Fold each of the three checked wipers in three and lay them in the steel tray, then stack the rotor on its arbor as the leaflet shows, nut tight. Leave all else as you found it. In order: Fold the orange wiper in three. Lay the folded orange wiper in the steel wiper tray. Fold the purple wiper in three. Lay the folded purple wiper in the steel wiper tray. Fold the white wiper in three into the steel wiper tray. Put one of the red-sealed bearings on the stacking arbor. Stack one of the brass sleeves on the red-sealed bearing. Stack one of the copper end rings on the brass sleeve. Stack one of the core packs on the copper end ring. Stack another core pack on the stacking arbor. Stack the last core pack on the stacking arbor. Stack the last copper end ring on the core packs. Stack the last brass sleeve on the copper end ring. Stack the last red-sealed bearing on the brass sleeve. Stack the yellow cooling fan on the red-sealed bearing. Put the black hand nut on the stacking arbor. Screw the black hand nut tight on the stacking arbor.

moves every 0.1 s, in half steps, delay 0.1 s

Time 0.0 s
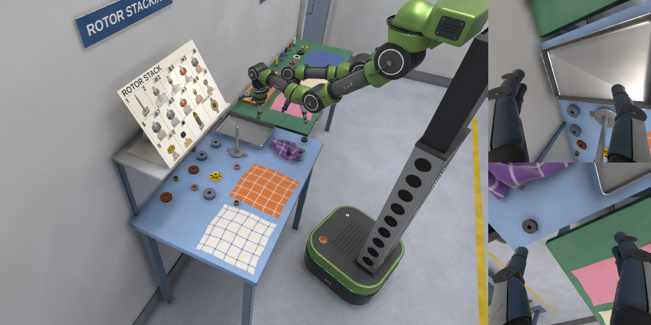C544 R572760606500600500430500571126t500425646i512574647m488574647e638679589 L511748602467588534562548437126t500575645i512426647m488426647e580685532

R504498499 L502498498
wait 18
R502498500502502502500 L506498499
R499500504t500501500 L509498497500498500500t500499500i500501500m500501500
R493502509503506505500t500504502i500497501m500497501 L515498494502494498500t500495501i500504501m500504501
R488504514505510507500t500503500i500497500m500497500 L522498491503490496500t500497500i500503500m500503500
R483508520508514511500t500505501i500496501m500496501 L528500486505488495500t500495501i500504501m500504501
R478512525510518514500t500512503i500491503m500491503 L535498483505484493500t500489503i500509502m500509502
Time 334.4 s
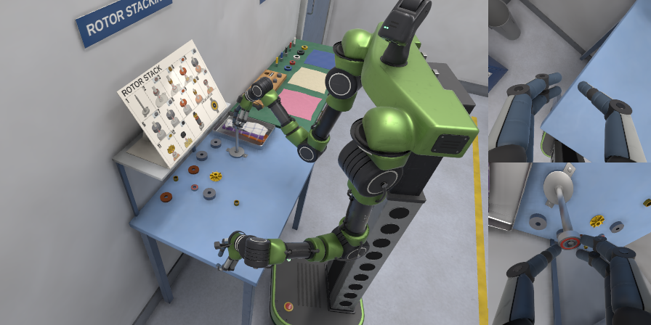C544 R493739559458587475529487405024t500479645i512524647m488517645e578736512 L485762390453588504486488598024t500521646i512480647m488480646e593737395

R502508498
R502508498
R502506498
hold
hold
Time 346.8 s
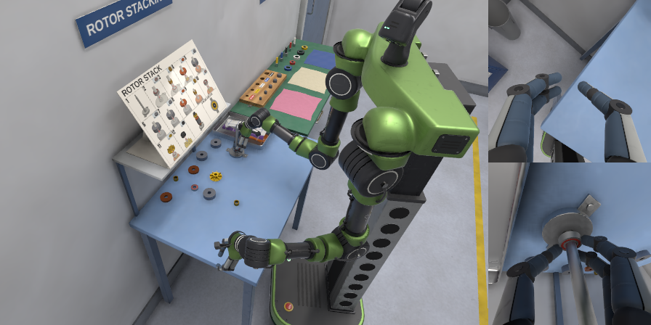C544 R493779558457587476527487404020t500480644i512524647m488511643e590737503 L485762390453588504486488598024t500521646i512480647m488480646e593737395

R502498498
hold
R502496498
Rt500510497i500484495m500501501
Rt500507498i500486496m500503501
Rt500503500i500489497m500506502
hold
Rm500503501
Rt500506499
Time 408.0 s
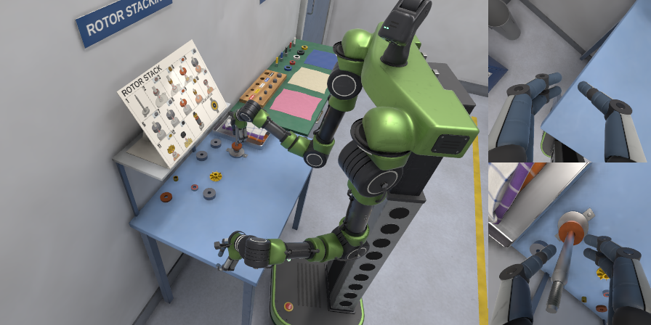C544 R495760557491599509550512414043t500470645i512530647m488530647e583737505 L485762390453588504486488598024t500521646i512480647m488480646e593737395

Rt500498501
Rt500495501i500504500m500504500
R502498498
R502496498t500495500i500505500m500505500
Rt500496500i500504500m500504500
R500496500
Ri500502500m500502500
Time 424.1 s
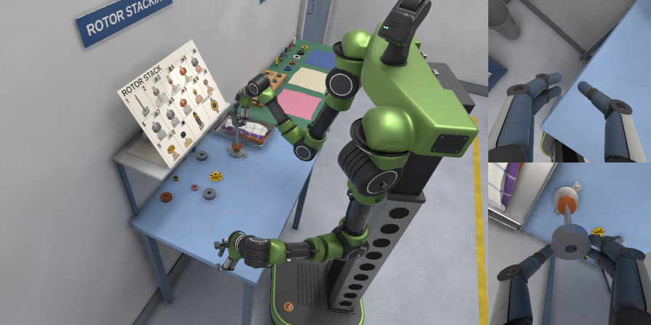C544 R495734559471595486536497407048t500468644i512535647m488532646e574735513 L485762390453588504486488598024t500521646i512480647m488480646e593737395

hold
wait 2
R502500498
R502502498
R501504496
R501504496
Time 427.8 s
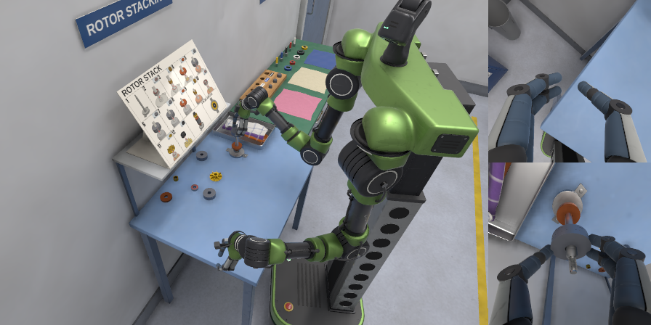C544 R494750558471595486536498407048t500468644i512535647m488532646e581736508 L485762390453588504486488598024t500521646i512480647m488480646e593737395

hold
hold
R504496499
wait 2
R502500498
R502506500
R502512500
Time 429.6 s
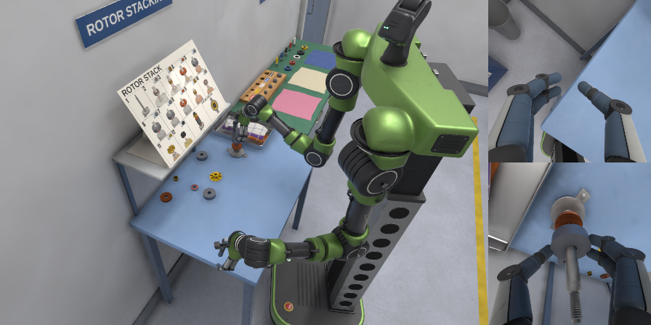C544 R494761558471595486536497407048t500468644i512535647m488532646e585737506 L485762390453588504486488598024t500521646i512480647m488480646e593737395

R502506498
hold
R502500498
hold
hold
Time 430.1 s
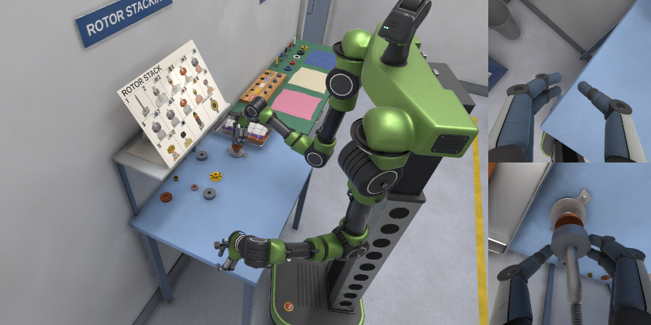C544 R494762558471595486536498407048t500468644i512535647m488532646e585737505 L485762390453588504486488598024t500521646i512480647m488480646e593737395

R502496500
hold
R502500500
R502504498
R502506498
R502508498
R502508500
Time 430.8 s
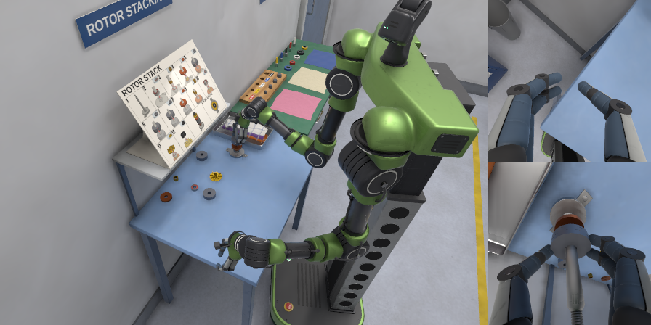C544 R494764558471595486536498407048t500468644i512535647m488532646e586737505 L485762390453588504486488598024t500521646i512480647m488480646e593737395

R502508500
R502508498
R502508498
R502508498
R502510498
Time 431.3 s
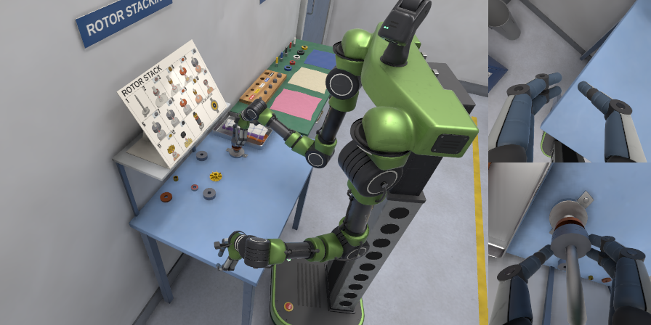C544 R494766558471595486536498407048t500468644i512535647m488532646e586737505 L485762390453588504486488598024t500521646i512480647m488480646e593737395

R504510499
R504508499
R502506500
R502504500
R502502500
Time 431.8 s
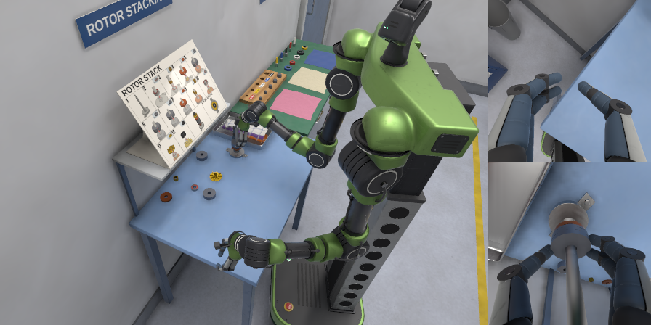C544 R494768558471595486536498407048t500468644i512535647m488532646e587737504 L484762390453588504486488598024t500521646i512480647m488480646e593737395

hold
R502500498
R502500498
R502502498
hold
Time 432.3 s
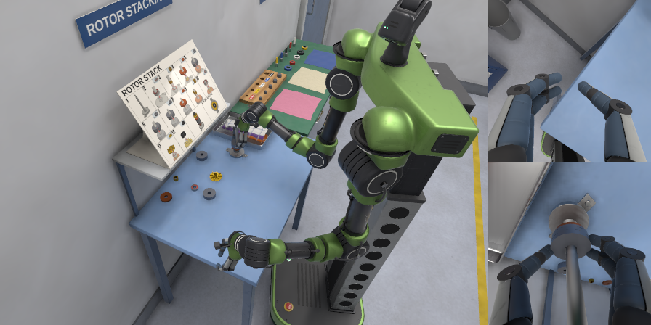C544 R494769558471595486536498407048t500468644i512535647m488532646e587737504 L485762390453588504486488598024t500521646i512480647m488480646e593737395

R502502500
hold
R502496500
hold
hold
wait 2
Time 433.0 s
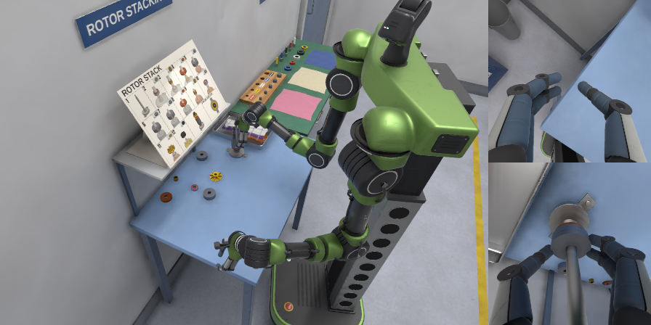C544 R494769558471595486536498407048t500468644i512535647m488532646e587737504 L484762390453588504486488598024t500521646i512480647m488480646e593737395

hold
R502500498t500521495i500478494m500482496
Rt500510498i500490498m500492498
R502498498t500499500i500501500m500501500
Rt500499500i500502500m500502500
Ri500501500m500501500
Rt500499500i500501500m500501500
Rt500497500i500503500m500503500
hold
Ri500502500
Rt500498500i500499500
Rt500497500i500499500m500502500
Rt500496500i500501500m500503500
R502496500t500496501i500502500
hold
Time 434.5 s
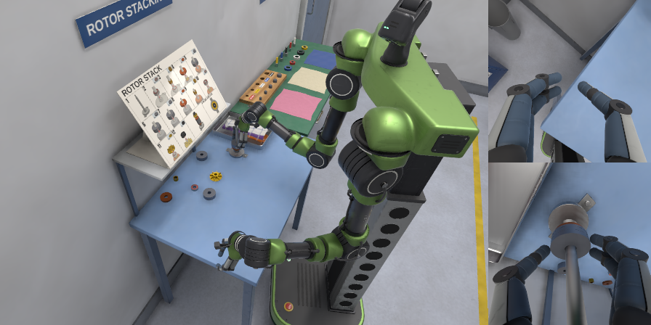C544 R494769558471595486536498407060t500461645i512539647m488538646e587737504 L485762390453588504486488598024t500521646i512480647m488480646e593737395

Rm500502500
Rt500498500i500503500m500503500
Rt500498500
hold
Rm500502500
Rt500497500i500503500m500504500
hold
R500498498
hold
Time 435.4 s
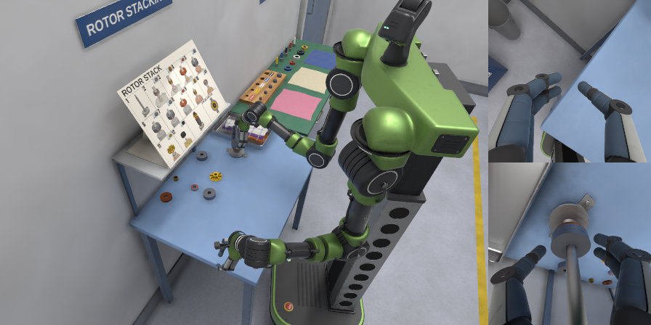C544 R494769558471595486536498407074t500454646i512545647m488545646e587737504 L485762390453588504486488598024t500521646i512480647m488480646e593737395

hold
R502496500
R506496501
R510496504
R517496509
R526496512
R540494514
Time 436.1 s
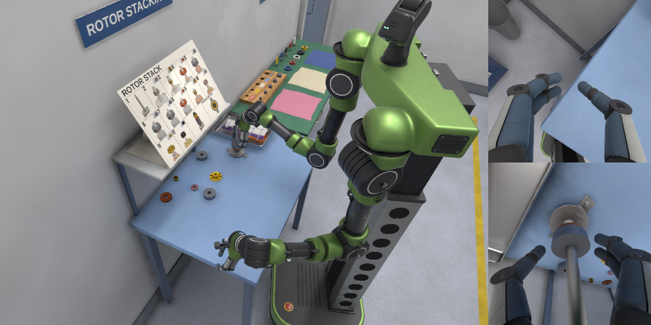C544 R495769559471595486536498407074t500454646i512545647m488546646e587737504 L485762390453588504486488598024t500521646i512480647m488480646e593737395

R555494513
R549494510
hold
hold
hold
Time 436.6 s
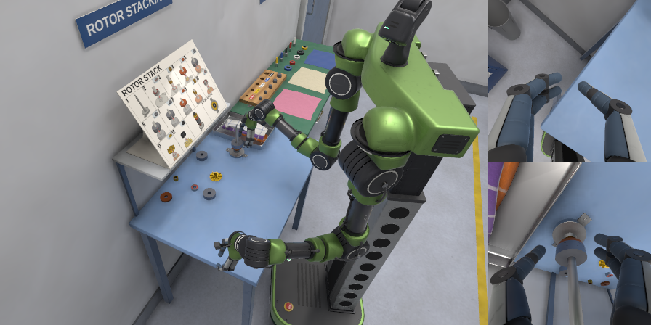C544 R503768561470594486536498407074t500454646i512545647m488546646e591737501 L485761390453588504486488598024t500521646i512480647m488480646e593737395

hold
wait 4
R502500500
hold
hold
hold
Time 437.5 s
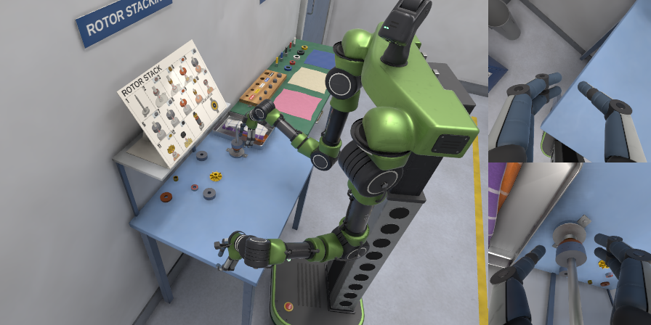C544 R503768562471595486536498407074t500454646i512545647m488546646e592737501 L485762390453588504486488598024t500521646i512480647m488480646e593737395

R533496495
R558494491
R563492473500506502500
R544492454500512502500t500499500i500501500
R513494427500520502500
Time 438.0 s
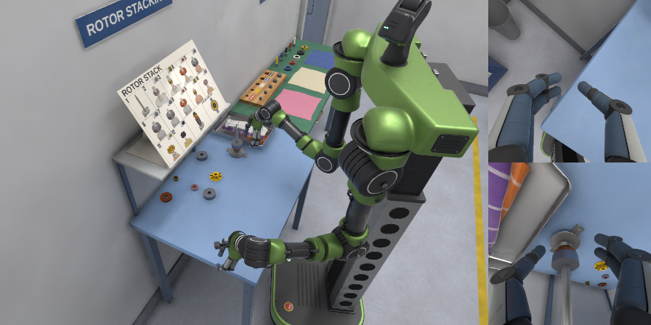C544 R511767559470594487534498406074t500454646i512545647m488546646e596737497 L485762390453588504486488598024t500521646i512480647m488480646e593737395

R490496409502522502500
R470500404502524502500
R460504409500522502500
R446512417500522502500
R435518425500522502500
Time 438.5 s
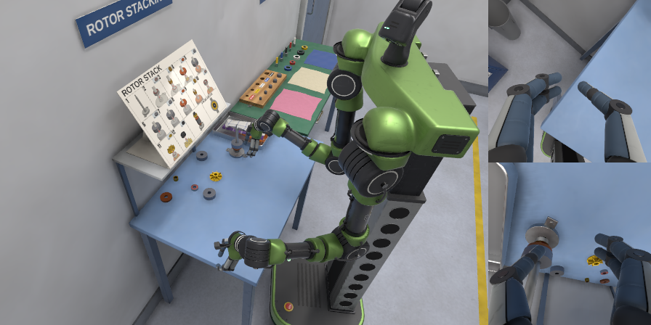C544 R507767542467594492520499402075t500453646i512545647m488546646e605736495 L485762390453588504486488598024t500521646i512480647m488480646e593737395

R429524438500522502500
R426524454500522502500
R427524474498520500500
R427522491498518500500
R422520508500516500500
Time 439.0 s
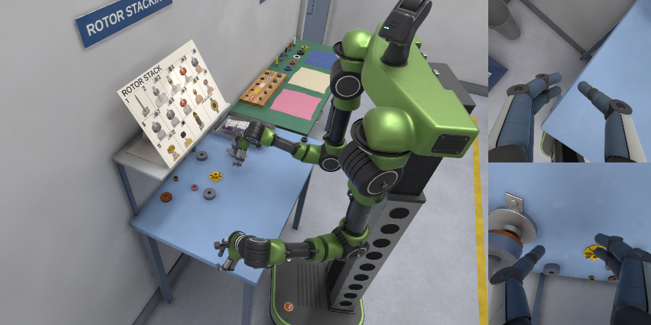C544 R493772532466594497504499400075t500453646i512545647m488546646e597737500 L484762390453588504486488598024t500521646i512480647m488480646e593737395

R416518519500516500500
R411514528500516500500
R408510532500516500500
R409506536500512502500
R415502539500510502500
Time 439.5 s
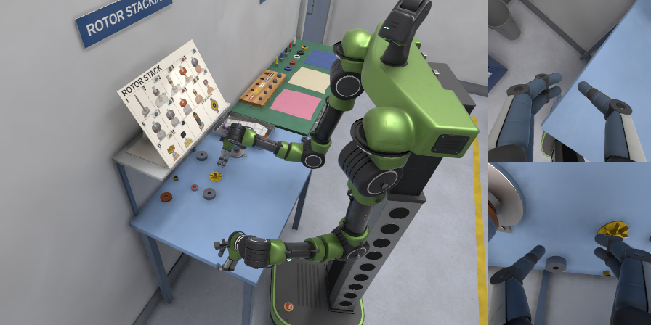C544 R475776536466594501493498400075t500453646i512546647m488546646e579736503 L484762390453588504486488598024t500521646i512480647m488480646e593737395

R419500540
R421498540500506500500
R427498537
R434498534502504500500
R445498530
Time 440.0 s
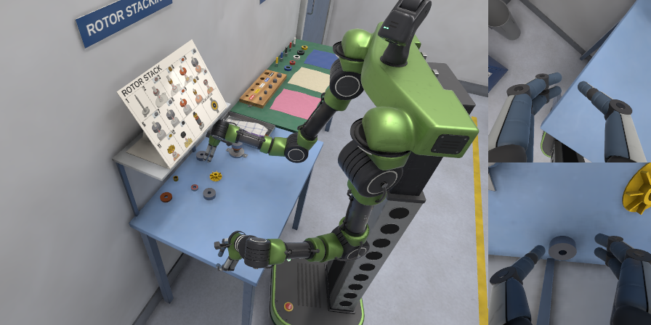C544 R458776544466594502489498401075t500453646i512545647m488546646e561732507 L485762390453588504486488598024t500521646i512480647m488480646e593737395

R456498525
R469498517
R482498513
R491498507
hold
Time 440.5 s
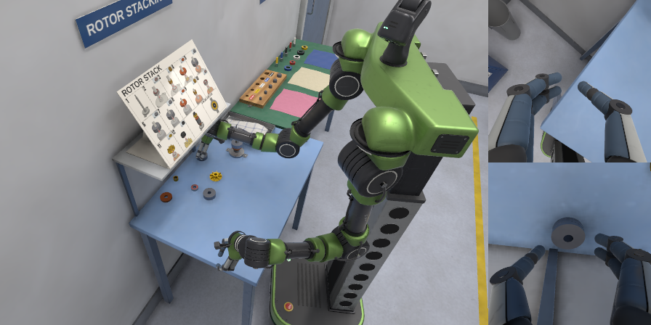C544 R450776548466594503488499401075t500453646i512545647m488546646e552728510 L485762390453588504486488598024t500521646i512480647m488480646e593737395

hold
hold
R502502500
R502508500t500501500i500499500m500499500
R502516502500502500500
R502520502
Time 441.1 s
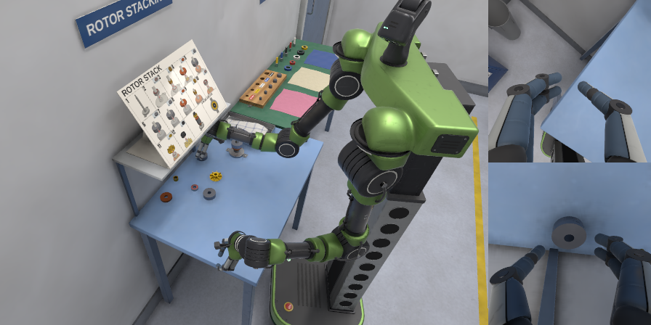C544 R450777549466594503488499401075t500453646i512545647m488545646e551728510 L485762390453588504486488598024t500521646i512480647m488480646e593737395

R502522502t500504500i500497500m500496500
R502522500502500500500t500503500m500497500
R502522500t500505500i500496500m500496500
R502518500t500501500i500499500m500500501
Rt500499500
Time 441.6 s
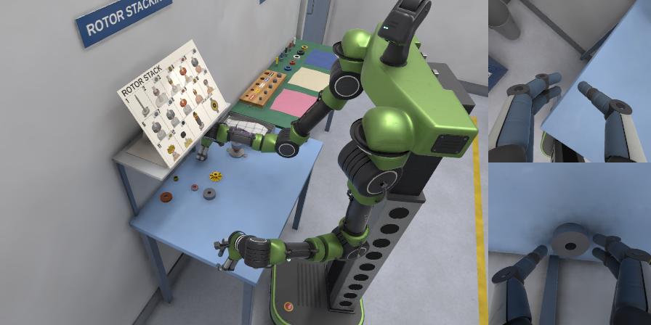C544 R450782549466594504487499401067t500458646i512542647m488542646e551728510 L485762390453588504486488598024t500521646i512480647m488480646e593737395

Rm500501500
Rt500499500
Rt500503500i500498500m500497500
Rt500505500i500496500m500497500
Rt500502500i500498500
Rt500506500i500495500m500495500
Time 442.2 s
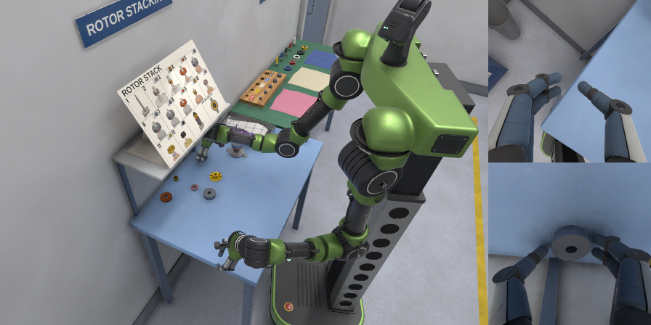C544 R450783549466594504487500401065t500459646i512541647m488541647e551728510 L485762390453588504486488598024t500521646i512480647m488480646e593737395

Rt500502500i500497500m500496500
Rt500505500i500496500
Rt500510498i500492499m500493499
Rt500516496i500487498m500488498
Rt500517496i500485498m500487498
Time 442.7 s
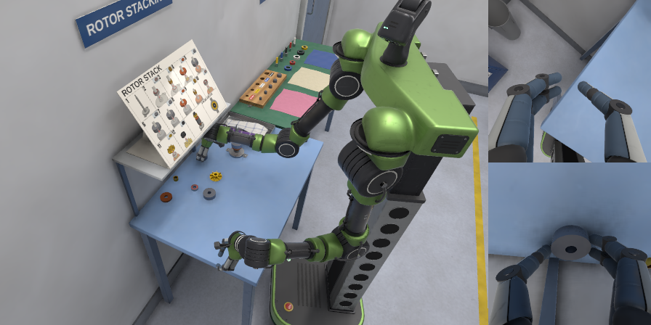C544 R450783549466594504487500401053t500466645i512536647m488536646e551728510 L485762390453588504486488598024t500521646i512480647m488480646e593737395

Rt500508498i500491498m500494499
Rt500506499i500492499m500496499
Rt500513497i500486498m500490498
Rt500521494i500481496m500485497
Rt500522494i500480496m500484497
Rt500525493i500477495m500481496
hold
hold
Rm500481496
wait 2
R502496498
R502494498
R502490498
R502486500
R502482500
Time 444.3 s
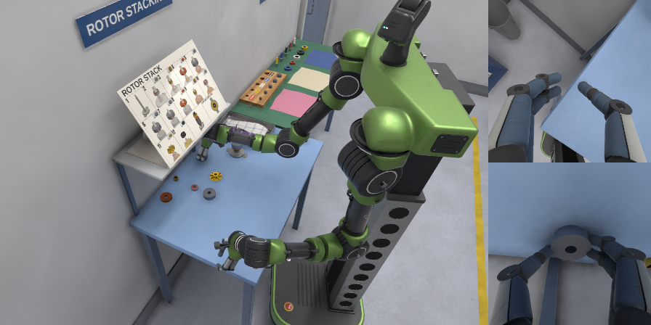C544 R450783549466594504487499401048t500468644i512535646m488533646e551728510 L484762390453588504486488598024t500521646i512480647m488480646e593737395

R502480500
R502478498
R502472498
R502470498
R502470500
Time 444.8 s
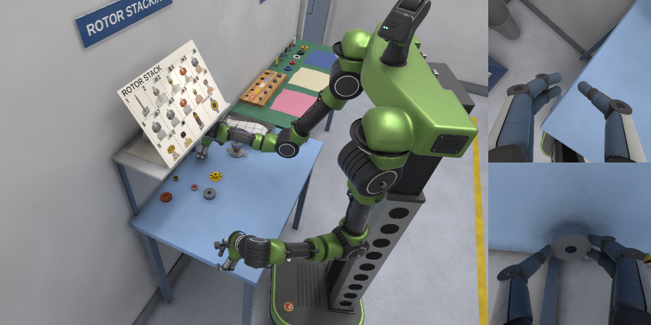C544 R450780549466594504487500401048t500468644i512535646m488533646e551728510 L484762390453588504486488598024t500521646i512480647m488480646e593737395

R502478500
hold
hold
hold
R505494497
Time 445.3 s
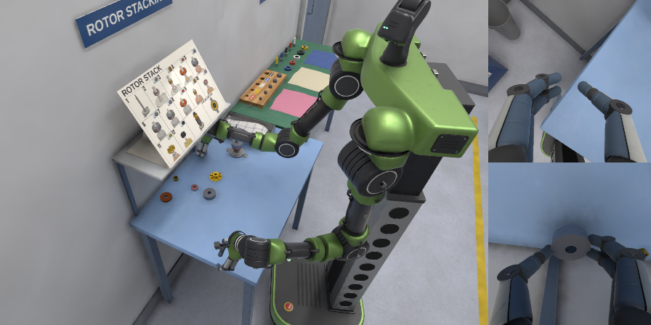C544 R450776549466594504487500401048t500468644i512535646m488533646e551728510 L484762390453588504486488598024t500521646i512480647m488480646e593737395

R509494495
R516496490
R522496487
R531496483
R540496478
